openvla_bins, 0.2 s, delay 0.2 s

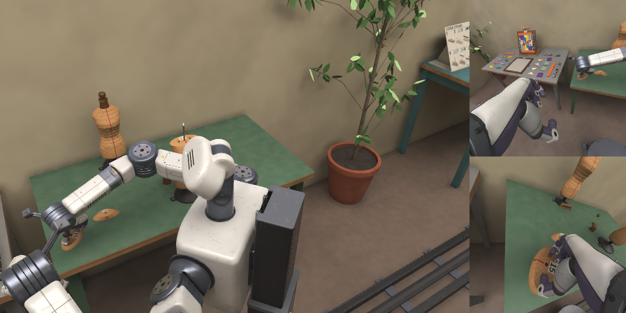R -567 270 1369, -18 79 59, 7 -59 81, 30, tips 15 16 108, 16 78 108, 6 43 67, -10 40 59, -21 40 53. L -407 265 861, 14 50 86, 94 21 -27, 34, tips 15 -13 111, 15 -81 112, 6 -44 74, -10 -41 66, -21 -39 59. Base. Camera 1889, 1 -81 -59

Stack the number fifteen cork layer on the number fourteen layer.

137 102 102 128 124 126 39 128 128 128 128 128 128 128 129 127 127 129 128 128 128 128 128 128 128 128 128 128 92 128 128 128 128 128 128 128 128 128 128 128 128 128 128 128 128 128 128
